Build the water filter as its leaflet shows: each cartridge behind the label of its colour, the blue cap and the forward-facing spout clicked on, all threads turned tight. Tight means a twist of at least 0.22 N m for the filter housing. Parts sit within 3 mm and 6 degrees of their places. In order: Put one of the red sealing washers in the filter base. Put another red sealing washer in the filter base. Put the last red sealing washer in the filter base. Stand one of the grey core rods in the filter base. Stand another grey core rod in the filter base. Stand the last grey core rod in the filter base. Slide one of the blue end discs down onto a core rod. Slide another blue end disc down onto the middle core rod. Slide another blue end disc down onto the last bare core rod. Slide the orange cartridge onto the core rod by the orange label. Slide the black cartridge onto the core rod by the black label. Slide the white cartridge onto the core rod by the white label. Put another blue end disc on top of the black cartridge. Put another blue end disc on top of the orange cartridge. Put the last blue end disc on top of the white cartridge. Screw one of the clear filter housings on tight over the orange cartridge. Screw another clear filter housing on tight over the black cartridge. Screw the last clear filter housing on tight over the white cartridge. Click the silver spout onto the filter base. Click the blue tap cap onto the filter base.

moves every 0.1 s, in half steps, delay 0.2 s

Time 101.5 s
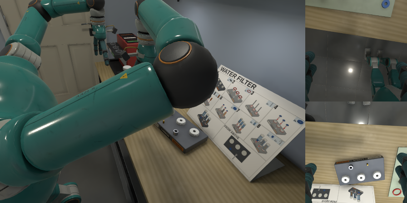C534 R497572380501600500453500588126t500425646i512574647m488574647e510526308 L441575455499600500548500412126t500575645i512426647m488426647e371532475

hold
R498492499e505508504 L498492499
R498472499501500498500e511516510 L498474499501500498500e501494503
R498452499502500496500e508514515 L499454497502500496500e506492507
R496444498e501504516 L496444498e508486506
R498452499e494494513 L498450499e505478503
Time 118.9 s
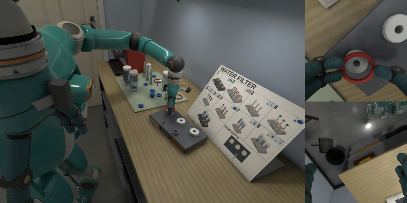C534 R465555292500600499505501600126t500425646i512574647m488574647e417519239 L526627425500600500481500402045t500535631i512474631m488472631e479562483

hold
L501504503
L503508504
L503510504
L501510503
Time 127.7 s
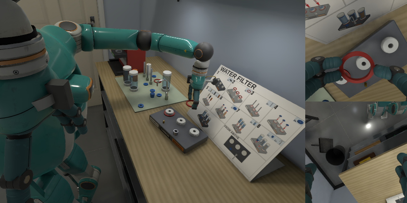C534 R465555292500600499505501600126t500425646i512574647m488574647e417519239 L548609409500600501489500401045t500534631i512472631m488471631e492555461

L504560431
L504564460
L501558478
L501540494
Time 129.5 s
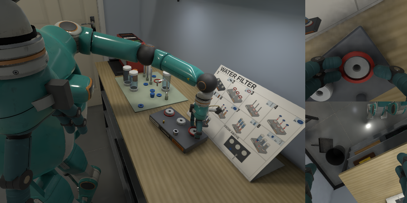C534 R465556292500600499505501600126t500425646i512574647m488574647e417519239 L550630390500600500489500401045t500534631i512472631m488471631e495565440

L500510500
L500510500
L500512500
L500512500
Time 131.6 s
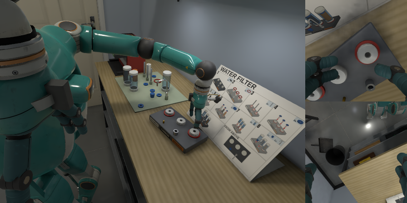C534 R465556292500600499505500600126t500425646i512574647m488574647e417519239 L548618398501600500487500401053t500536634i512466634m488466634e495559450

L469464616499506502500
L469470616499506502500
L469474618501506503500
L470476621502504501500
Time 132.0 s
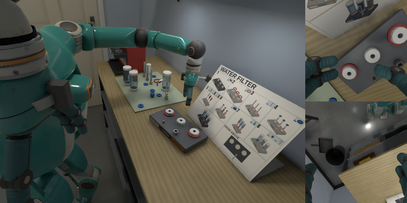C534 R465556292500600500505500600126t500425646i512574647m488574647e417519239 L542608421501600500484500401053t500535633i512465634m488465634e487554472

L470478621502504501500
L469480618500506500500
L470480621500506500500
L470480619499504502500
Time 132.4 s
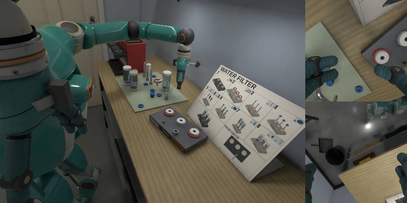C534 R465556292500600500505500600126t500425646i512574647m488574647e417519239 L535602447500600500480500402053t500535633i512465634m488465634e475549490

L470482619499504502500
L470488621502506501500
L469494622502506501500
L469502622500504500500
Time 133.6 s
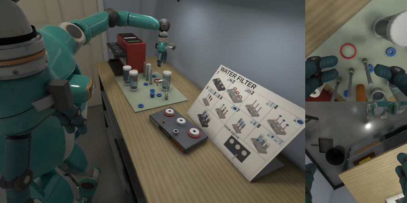C534 R465556292500600499505501600126t500425646i512574647m488574647e417519239 L517608519500600500469500405053t500535633i512465634m488465634e443541510

L497600512500502500500
L498586504
L500564500
L500534500
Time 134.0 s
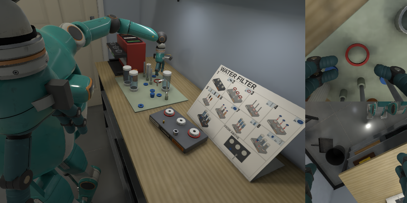C534 R465556292500600499505501600126t500425646i512574647m488574647e417519239 L515628525500600499469499405053t500535633i512465634m488465634e445549509

hold
hold
hold
L501502498
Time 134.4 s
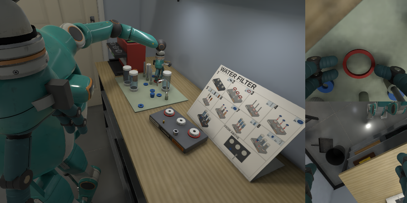C534 R465555292500600499505501600126t500425646i512574647m488574647e417519239 L515636525500600499468499405053t500535633i512465634m488465634e446554509

L499504497
L498508495
L499510497
L500512500e505498498
L500512500
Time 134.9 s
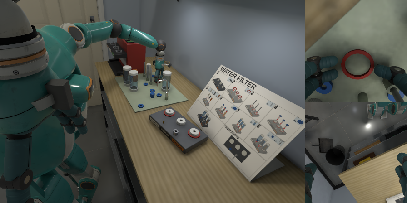C534 R465556292500600499505501600126t500425646i512574647m488574647e417519239 L515637525500600500468500405053t500535633i512465634m488465634e446554509

L500510500
L500510500
L500500500i500505497m500505497
Li500505497
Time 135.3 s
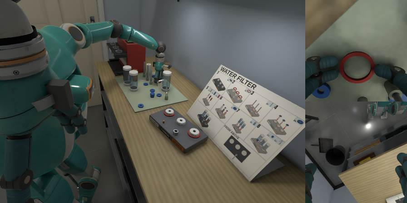C534 R465556292500600499505501600126t500425646i512574647m488574647e417520239 L515639525500600500468500405053t500536633i512465634m488466634e447554509

hold
Li500503499m500503499
Li500506500m500506500
Li500505500
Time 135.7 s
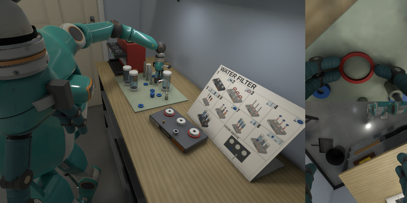C534 R465556292500600499505501600126t500425646i512574647m488574647e417520239 L515640525500600500468500405048t500536633i512470631m488470631e447554509

Li500505500m500500499
L500502500t500497498i500501499m500501499
L500504500t500494498i500502499m500503499
Lt500492497i500503498m500505499
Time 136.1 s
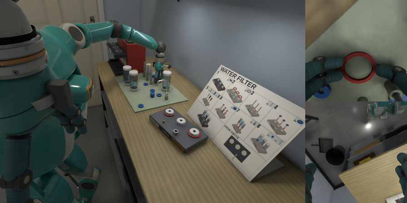C534 R465555292500600499505501600126t500425646i512574647m488574647e417519239 L515639525500600500468500405046t500537633i512474631m488473631e447554509

Lt500492498i500505498m500506498
L499500502502500501500
L499498502
L500490500
L500484500
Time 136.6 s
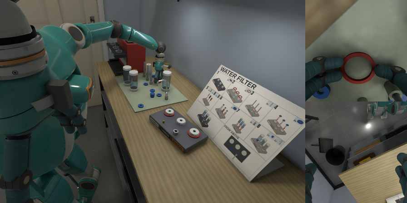C534 R465556292500600499505501600126t500425646i512574647m488574647e417520239 L515640525500600500469500405045t500536632i512474631m488472631e447554509

L500486500
hold
hold
hold
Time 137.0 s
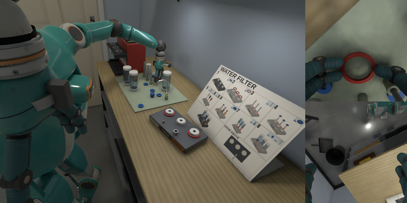C534 R465555292500600499505501600126t500425646i512574647m488574647e417520239 L515637525500600500469500405045t500536632i512474631m488472631e447553509

L500474500
L501446498
L503420495
L502408487
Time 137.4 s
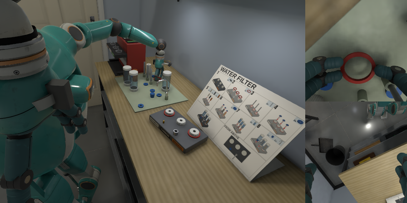C534 R465556292500600499505501600126t500425646i512574647m488574647e417520239 L515633525500600500469500405045t500536632i512474631m488472631e446552509

L506404474500502500500
L509410458500506500500
L512422442500506500500
L516432428497508501500
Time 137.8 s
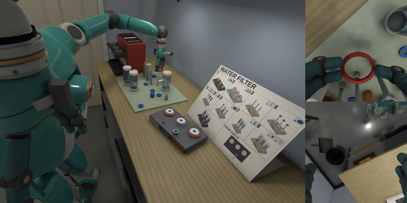C534 R465555292500600499505501600126t500425646i512574647m488574647e417519239 L516614520500600501467501405045t500536632i512474631m488472631e443543510

L520448412497510501500
L521460399499510502500
L523472391500512500500
L523480385500512500500
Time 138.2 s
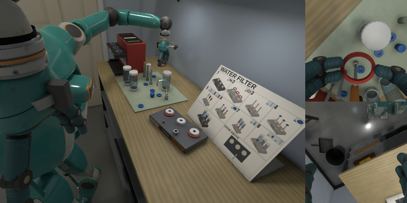C534 R465556292500600499505501600126t500425646i512574647m488574647e417520239 L519601504500600500462500408045t500536632i512474631m488472631e444539509

L524492383499512502500
L524500383499512502500e555516473
L524504383500512500500
L524506383498514499500
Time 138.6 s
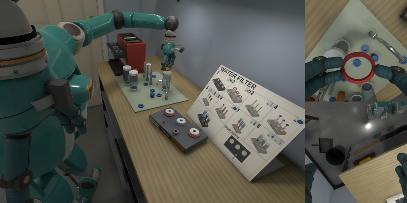C534 R465556292500600499505501600126t500425646i512574647m488574647e417520239 L524598480500600500454500411045t500536632i512474631m488472631e453541506

L523512385497514501500
L523514385500512500500
L523518385500512500500
L523520385498512499500
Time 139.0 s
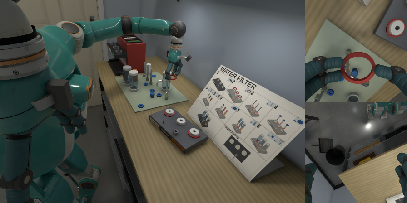C534 R465556292500600499505501600126t500425646i512574647m488574647e417519239 L529599455500600500445500416045t500536632i512474631m488472631e466546497

L523526387498512499500
L523534391500512500500
L523546396500510500500
L519556403500510500500m500507497
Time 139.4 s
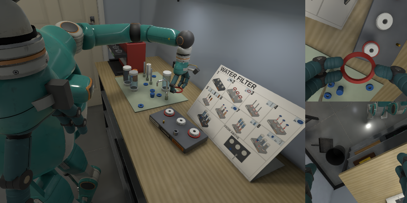C534 R465555292500600499505501600126t500425646i512574647m488574647e417519239 L534604430500600500438500422045t500536632i512474631m488472631e480551484

L515566421499508497500
L511572443499506497500
L506568468500504500500
L503554484
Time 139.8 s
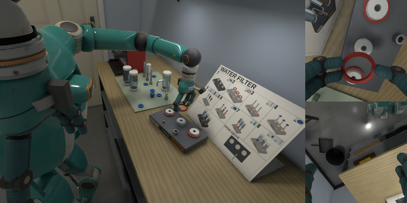C534 R465556292500600499505501600126t500425646i512574647m488574647e417519239 L538617411500600500433500426045t500536632i512474631m488473631e489558468

L502532496
hold
hold
hold
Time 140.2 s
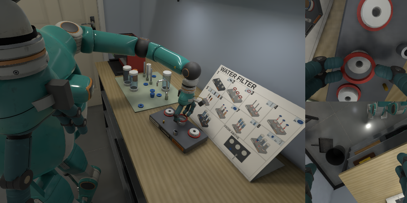C534 R465556292500600499505501600126t500425646i512574647m488574647e417519239 L539626408500600500432500427045t500536632i512474631m488473631e490564464

hold
L499504497
L498508495
L500510496
L501510498
L500512500
